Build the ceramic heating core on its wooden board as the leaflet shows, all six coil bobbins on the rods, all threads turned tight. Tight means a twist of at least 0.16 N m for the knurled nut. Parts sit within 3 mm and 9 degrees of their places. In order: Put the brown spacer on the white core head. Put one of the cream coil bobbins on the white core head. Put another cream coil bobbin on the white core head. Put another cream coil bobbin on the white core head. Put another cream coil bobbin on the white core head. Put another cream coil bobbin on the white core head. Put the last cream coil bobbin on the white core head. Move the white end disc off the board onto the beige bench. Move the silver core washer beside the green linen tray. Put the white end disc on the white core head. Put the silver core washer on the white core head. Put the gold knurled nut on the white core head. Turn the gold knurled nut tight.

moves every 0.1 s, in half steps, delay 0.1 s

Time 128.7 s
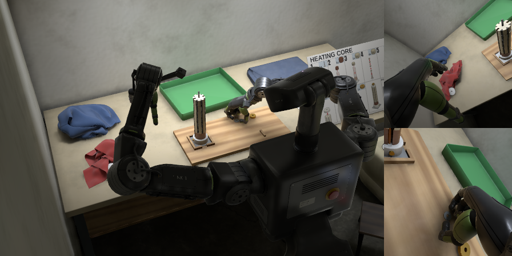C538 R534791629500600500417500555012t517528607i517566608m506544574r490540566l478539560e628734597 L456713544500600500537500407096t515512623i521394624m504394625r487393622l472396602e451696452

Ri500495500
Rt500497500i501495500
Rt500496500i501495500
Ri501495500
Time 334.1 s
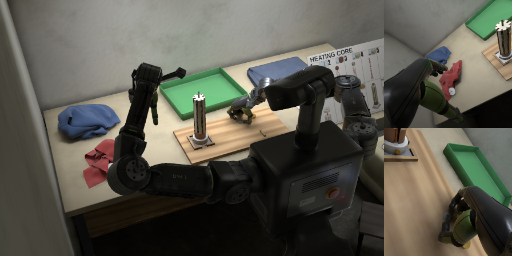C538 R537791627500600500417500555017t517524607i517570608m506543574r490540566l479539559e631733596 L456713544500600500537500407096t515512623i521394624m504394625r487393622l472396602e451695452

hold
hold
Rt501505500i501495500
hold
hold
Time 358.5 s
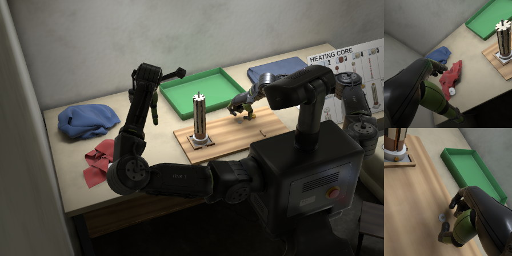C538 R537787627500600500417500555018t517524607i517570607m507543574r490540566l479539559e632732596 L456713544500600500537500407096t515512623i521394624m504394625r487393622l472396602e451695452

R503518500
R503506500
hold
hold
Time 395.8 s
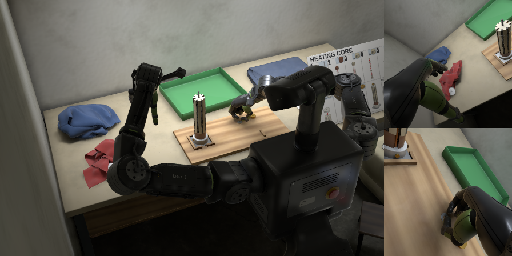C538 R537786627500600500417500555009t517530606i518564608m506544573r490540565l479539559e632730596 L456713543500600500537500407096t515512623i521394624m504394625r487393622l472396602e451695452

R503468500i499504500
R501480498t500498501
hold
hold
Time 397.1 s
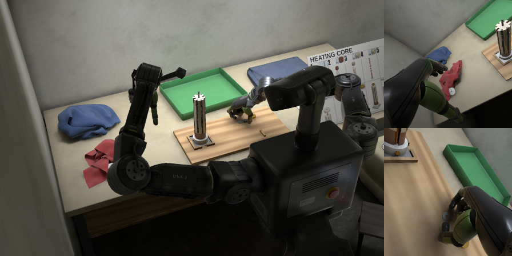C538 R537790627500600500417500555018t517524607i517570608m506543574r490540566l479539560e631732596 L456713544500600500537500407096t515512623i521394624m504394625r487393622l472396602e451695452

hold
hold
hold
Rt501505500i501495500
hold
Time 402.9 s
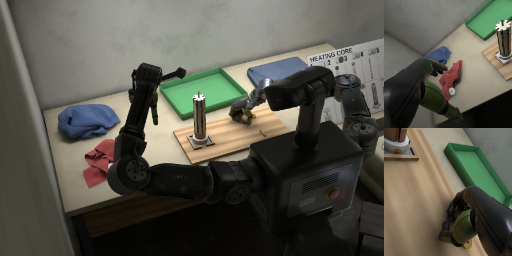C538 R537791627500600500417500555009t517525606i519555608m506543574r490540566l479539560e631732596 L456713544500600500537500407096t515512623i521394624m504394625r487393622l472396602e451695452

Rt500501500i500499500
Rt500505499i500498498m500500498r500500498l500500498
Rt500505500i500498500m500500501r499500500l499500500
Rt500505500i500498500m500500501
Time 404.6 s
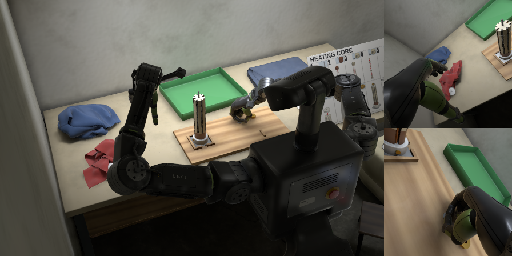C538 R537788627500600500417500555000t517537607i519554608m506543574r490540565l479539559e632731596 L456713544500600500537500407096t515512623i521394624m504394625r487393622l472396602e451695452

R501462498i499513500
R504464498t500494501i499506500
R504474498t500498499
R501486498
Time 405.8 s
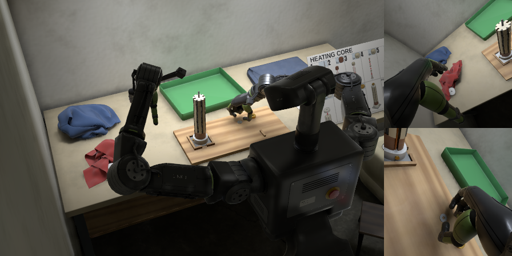C538 R537788627500600500417500555018t517524606i517570608m506543575r490540566l478539560e631731596 L456713544500600500537500407096t515512623i521394624m504394625r487393622l472396602e451695452

R503520500
hold
hold
hold
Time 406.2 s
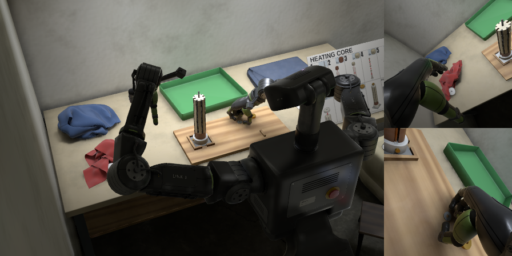C538 R537791627500600500417500555018t517524606i517570608m506543575r490540566l478539560e631732596 L456713544500600500537500407096t515512623i521394624m504394625r487393622l472396602e451695452

hold
Rt500505500i500495500
hold
Ri500495500
Ri500495500
Rt500501500i501495500
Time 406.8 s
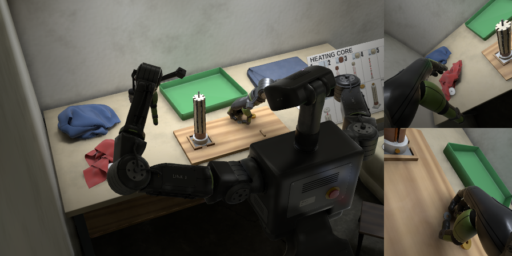C538 R537791627500600500417500555011t517529606i517565608m506543575r490540566l478539560e631732596 L456713544500600500537500407096t515512623i521394624m504394625r487393622l472396602e451695452

Rt500501500i501495500
Rt500503500i501494500
Rt500504500i500495500
Rt500504500i500495500
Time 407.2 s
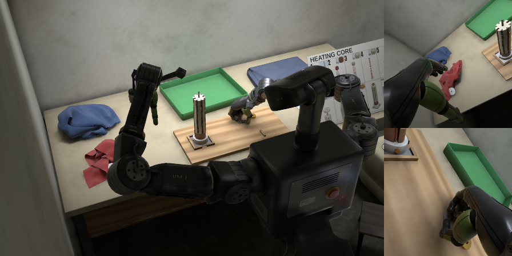C538 R537791627500600500417500555004t517532606i519558608m506543575r490540566l478539560e631732596 L456713544500600500537500407096t515512623i521394624m504394625r487393622l472396602e451695452

Rt500504500i500494500
Rt500503500i501494499
Rt500503500
Rt500503500
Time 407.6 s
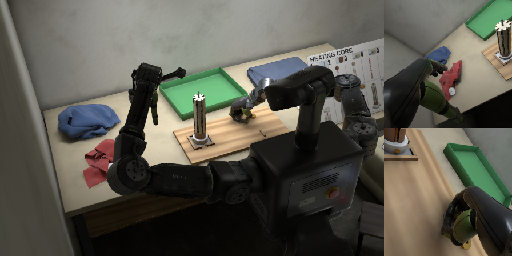C538 R537791627500600500417500555000t517535607i519552608m506543575r490540566l478539560e631732596 L456713544500600500537500407096t515512623i521394624m504394625r487393622l472396602e451695452

Rt500501499i500498499m500500499r500500499l501500499
Rt501503498i501496498m500500497r500500497l501500497
hold
Rt501503498m500500497r500500497
Rt500501500i500499500m500500497r500500497l500500498
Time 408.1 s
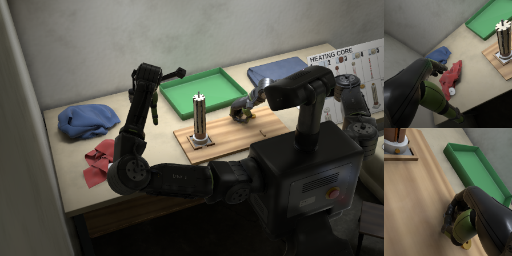C538 R537791627500600500417500555000t518538606i520549607m506543572r490540563l479539557e631732596 L456713544500600500537500407096t515512623i521394624m504394625r487393622l472396602e451695452

Rm500500497l500500498
Rt500501500
R501486498t500498500i499505500m500499500r499500500l501500500
R501472498t499493499i498514501m500500502r500500502l500500502
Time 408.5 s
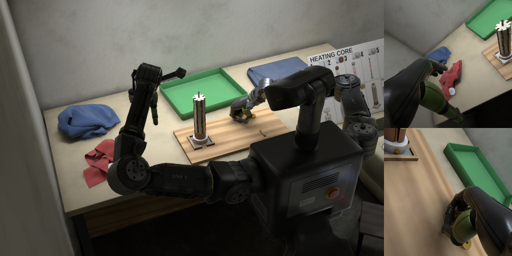C538 R537791627500600500417500555000t518537606i520549607m506543569r490540561l479539555e631732596 L456713544500600500537500407096t515512623i521394624m504394625r487393622l472396602e451695452

R504464498t499490499i498516500m500501504
R504462498t500489501i498516500m500501505r500500502
R503462500t500492503m500500502r500500502l500500502
R503468500t500495501m500500502r500500502
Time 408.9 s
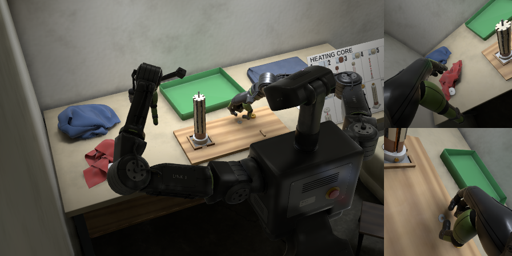C538 R537783627500600500417500555016t517526606i517569607m506544574r490540563l479539557e632729596 L456713543500600500537500407096t515512623i521394624m504394625r487393622l472396602e451695452

R503480500r500500502l500500502
Rr500500502
R501498498
R501498498
R501500498
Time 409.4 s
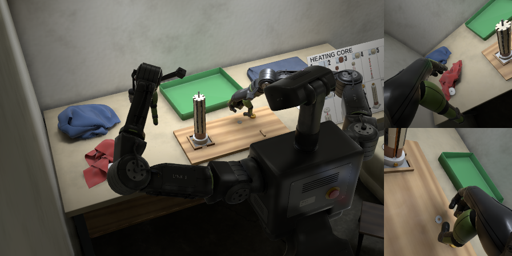C538 R537780627500600500417500555019t517523606i517570607m506544574r490540566l478539559e632728596 L456713544500600500537500407096t515512623i521394624m504394625r487393622l472396602e451695452

R503516500
R503532500
R503540500e496510502
R501538498e494512501
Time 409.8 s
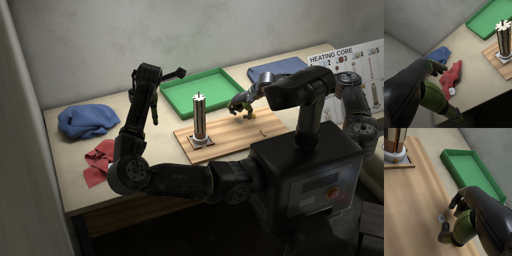C538 R537785627500600500417500555019t517523606i517570607m506544574r490540566l478539559e632729596 L456713544500600500537500407096t515512623i521394624m504394625r487393622l472396602e451695452

R501528498
R502518497
R503506500
hold
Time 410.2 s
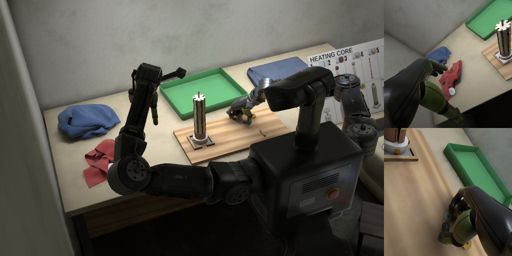C538 R537791627500600500417500555019t517523606i517570607m506544574r490540566l478539559e631732596 L456713544500600500537500407096t515512623i521394624m504394625r487393622l472396602e451695452

hold
hold
Rt500505500i500495500
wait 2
Ri501495500
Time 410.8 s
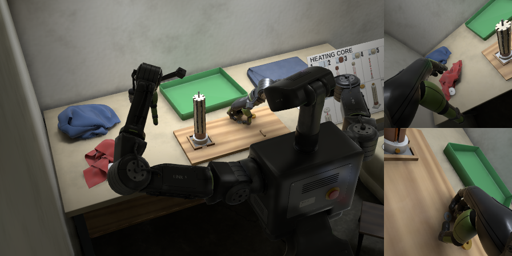C538 R537791627500600500417500555013t517527606i517566608m506544574r490540566l478539559e631732596 L456713544500600500537500407096t515512623i521394624m504394625r487393622l472396602e451695452

Ri501495500
Rt500497500
Ri500495500
Rt500497500i500495500
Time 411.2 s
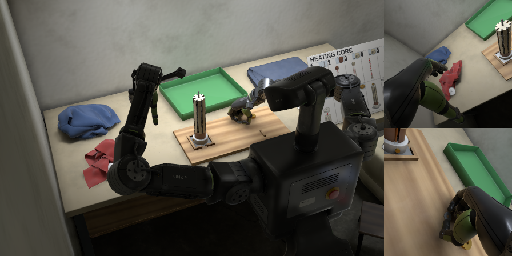C538 R537791627500600500417500555010t517527606i518561608m506544574r490540566l478539559e631732596 L456713544500600500537500407096t515512623i521394624m504394625r487393622l472396602e451695452

Ri500495500
Ri501495500
Ri501495500
Ri501495500
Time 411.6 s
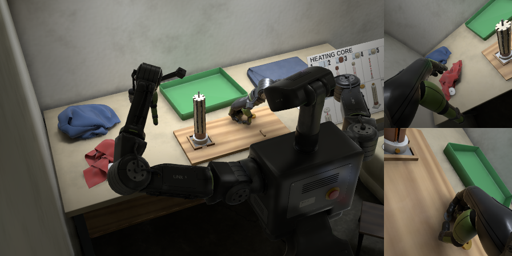C538 R537791627500600500417500555009t517525606i519555608m506544574r490540566l478539559e631732596 L456713544500600500537500407096t515512623i521394624m504394625r487393622l472396602e451695452

Rt500502499i500499499
Rt500505499i500498498m500500497r500500498l501500498
Rt501505500i500499500m499500500r499500500l501500500
Rt501504501
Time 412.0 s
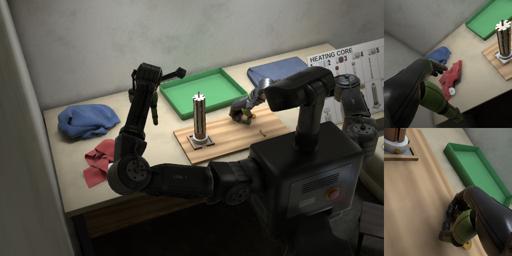C538 R537791627500600500417500555004t517529606i519552607m506544573r490540565l479539559e631732596 L456713544500600500537500407096t515512623i521394624m504394625r487393622l472396602e451695452

Rt501504501m500500502r500500501l500500501
Rt500505500
Rt500505500
Rt500505500
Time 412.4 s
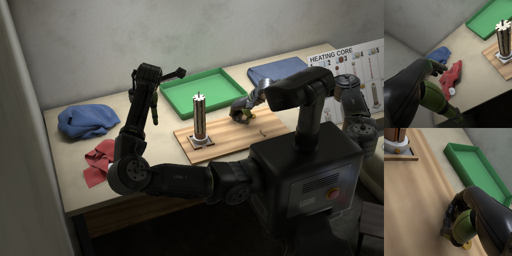C538 R537791627500600500417500555000t518533607i519552608m506543574r490540566l479539559e631732596 L456713544500600500537500407096t515512623i521394624m504394625r487393622l472396602e451695452

Rt500505500
Rt500505500
Rt500505500
Rt500502500
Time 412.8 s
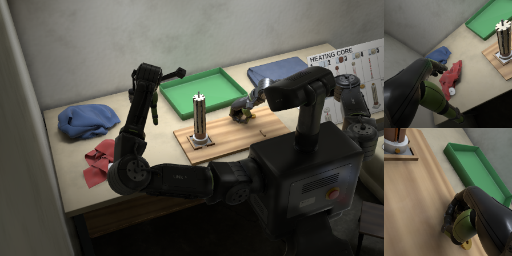C538 R537791627500600500417500555000t518539607i519552608m506544575r490540566l479539559e631732596 L456713544500600500537500407096t515512623i521394624m504394625r487393622l472396602e451695452

Rt500502498i500497498m500500499r500501499l500500499
R502492497t500500498i500498498
R502480497t500494500i499506500l501500500
R503468500t499487500i498516500r500500501l500500501
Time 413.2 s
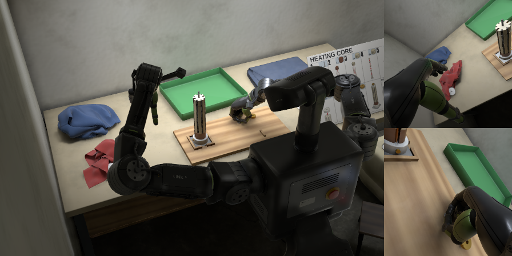C538 R537790627500600500417500555000t518539606i519551607m506544574r490541565l479539559e631732596 L456713544500600500537500407096t515512623i521394624m504394625r487393622l472396602e451695452

R503460500t499486501i498517500m500500501
R503462500i498513500
R503466500t500494500
R503474500
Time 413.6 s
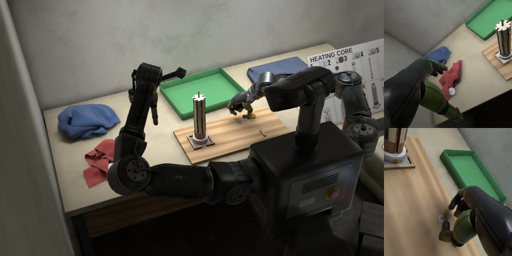C538 R537782627500600500417500555017t517525607i517570608m506544575r490540566l478539560e632728596 L456713544500600500537500407096t515512623i521394624m504394625r487393622l472396602e451695452

R503486500
hold
hold
R501514498
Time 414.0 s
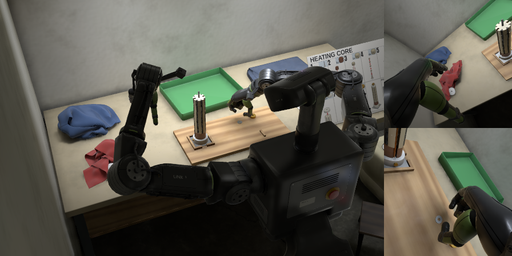C538 R537780627500600500417500555019t517523607i517570608m506544575r490541566l478539560e632728596 L456713544500600500537500407096t515512623i521394624m504394625r487393622l472396602e451695452

R501532498
R504540498
R503536500e497510500
R503528500
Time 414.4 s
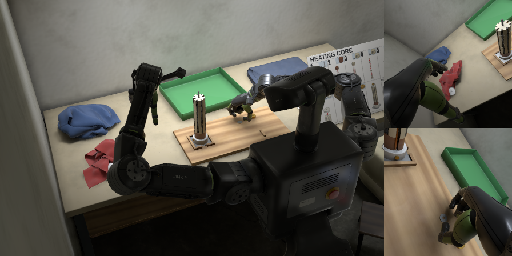C538 R537788627500600500417500555019t517523607i517570608m506544575r490541566l478539560e631731596 L456713544500600500537500407096t515512623i521394624m504394625r487393622l472396602e451695452

R503518500
hold
R503500500
R501498498
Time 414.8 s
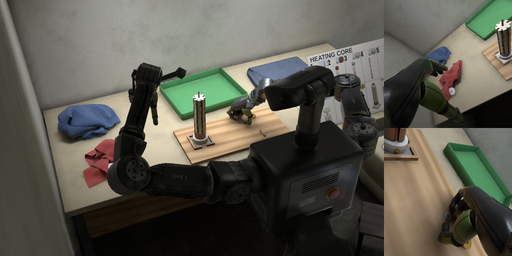C538 R537791627500600500417500555019t517523607i517570608m506544575r490541566l478539560e631732596 L456713544500600500537500407096t515512623i521394624m504394625r487393622l472396602e451695452

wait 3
Rt501505500i501495500
hold
Rt500505500
Ri501495500
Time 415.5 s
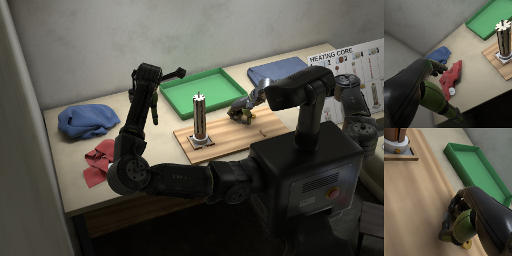C538 R537791627500600500417500555013t518527607i518566608m506544575r490541566l478539560e631732596 L456713544500600500537500407096t515512623i521394624m504394625r487393622l472396602e451695452

Ri500495500
Rt499497500i500495500
Rt500496500i500495500
Ri501495500
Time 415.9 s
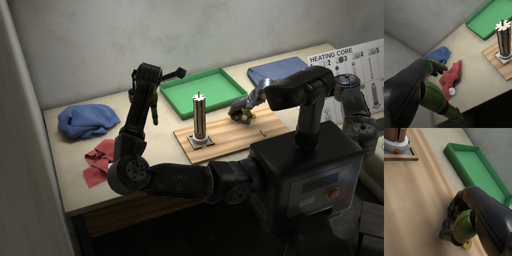C538 R537791627500600500417500555010t517528607i518561608m506544575r490541566l478539560e631732596 L456713544500600500537500407096t515512623i521394624m504394625r487393622l472396602e451695452

Ri500495500
Ri501495500
Ri501495500
Rt500501500i500497500
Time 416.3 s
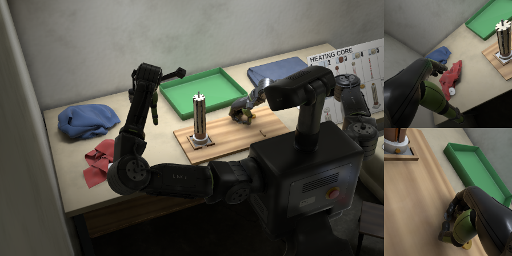C538 R537791627500600500417500555009t517525607i519554608m506544575r490541566l478539560e631732596 L456713544500600500537500407096t515512623i521394624m504394625r487393622l472396602e451695452

Rt500504499i500498499m500500499r500500499l501500499
Rt500505500i500498500r500499500l501500500
Rt500505500
Rt500505500
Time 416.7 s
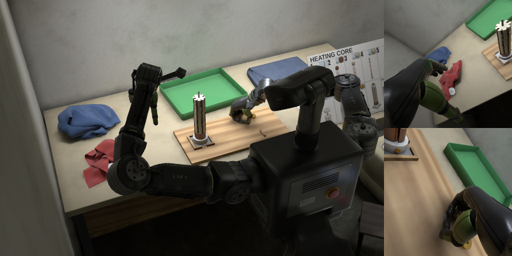C538 R537791627500600500417500555004t517529606i519552608m507544574r490540566l479539559e631732596 L456713544500600500537500407096t515512623i521394624m504394625r487393622l472396602e451695452

Rt500505500m500500501
Rt500505500r500501500
Rt500505500
Rt500505500
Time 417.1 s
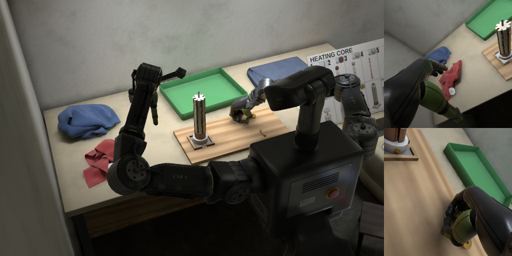C538 R537791627500600500417500555000t517535607i519551608m507543574r490540566l479539559e631732596 L456713544500600500537500407096t515512623i521394624m504394625r487393622l472396602e451695452

Rt500505500
Rt500505500
Rt500500499i500499499
R503490500t500498499i500500499
